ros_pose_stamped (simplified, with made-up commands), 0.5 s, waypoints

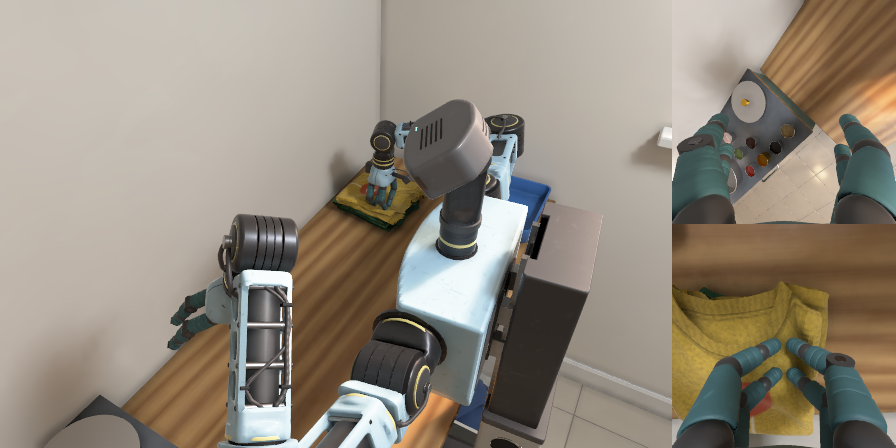R 382 -477 69, 2 0 -100, 12 99 0, 4, tips 18 -10 131, 19 10 132, -19 10 131, -19 -10 131. L 298 311 401, 42 3 -91, -75 -56 -37, 112, tips 19 66 131, 19 -66 131, -19 -66 131, -19 67 131. Base. Camera -82 653 987, 37 -68 -63, -89 -45 -4
right_pose: {position: {x: 0.3823, y: -0.4774, z: 0.0688}, orientation: {x: 0.058, y: 0.998, z: 0.000, w: 0.011}}
right_gripper: {position: 0.0042}
right_thumb: {thumb_x: 0.0183, thumb_y: -0.0103, thumb_z: 0.1314}
right_index: {index_x: 0.0186, index_y: 0.0101, index_z: 0.1315}
right_middle: {middle_x: -0.0186, middle_y: 0.0103, middle_z: 0.1310}
right_ring: {ring_x: -0.0186, ring_y: -0.0097, ring_z: 0.1313}
left_pose: {position: {x: 0.2981, y: 0.3108, z: 0.4013}, orientation: {x: -0.863, y: 0.456, z: -0.184, w: 0.114}}
left_gripper: {position: 0.1117}
left_thumb: {thumb_x: 0.0191, thumb_y: 0.0655, thumb_z: 0.1309}
left_index: {index_x: 0.0186, index_y: -0.0658, index_z: 0.1311}
left_middle: {middle_x: -0.0186, middle_y: -0.0662, middle_z: 0.1309}
left_ring: {ring_x: -0.0186, ring_y: 0.0666, ring_z: 0.1313}
base: {forward: 0.0000, left: 0.0000, turn_left: 0.000}

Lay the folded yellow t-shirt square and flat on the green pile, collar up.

right_pose: {position: {x: 0.3821, y: -0.4777, z: 0.0626}, orientation: {x: 0.058, y: 0.998, z: -0.003, w: 0.007}}
right_gripper: {position: 0.0040}
right_index: {index_x: 0.0186, index_y: 0.0101, index_z: 0.1305}
right_middle: {middle_x: -0.0186, middle_y: 0.0105, middle_z: 0.1310}
right_ring: {ring_x: -0.0186, ring_y: -0.0104, ring_z: 0.1305}
left_pose: {position: {x: 0.2984, y: 0.3110, z: 0.4012}, orientation: {x: -0.863, y: 0.456, z: -0.185, w: 0.114}}
left_thumb: {thumb_x: 0.0190, thumb_y: 0.0657, thumb_z: 0.1309}
left_index: {index_x: 0.0186, index_y: -0.0660, index_z: 0.1314}
left_middle: {middle_x: -0.0186, middle_y: -0.0656, middle_z: 0.1312}
left_ring: {ring_x: -0.0186, ring_y: 0.0665, ring_z: 0.1314}
